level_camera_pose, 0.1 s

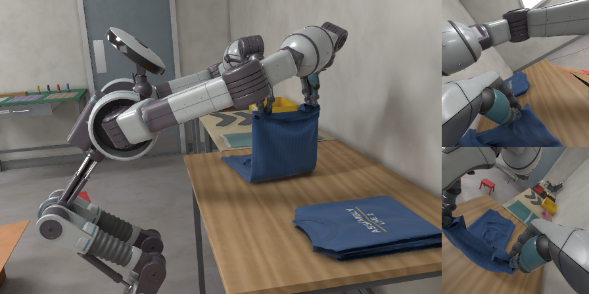R 329 307 1592, 4 99 -12, -32 13 94, 0, tips 21 46 154, 29 67 155, 6 64 156. L 134 310 1521, 3 100 -9, -34 9 94, 0, tips 22 -48 154, 30 -65 156, 6 -62 153. Base. Camera 608, -1 28 96, 100 5 0
R582577648504599488468513594000t500500500i500500500m500500500 L533578630503600491466509594000t500500500i500500500m500500500 B500500500

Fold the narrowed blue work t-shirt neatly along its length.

R580573654506599484468517593000t502519494i500490496m501492496 L531574637504599489466512593000t505463482i498526488m501508495
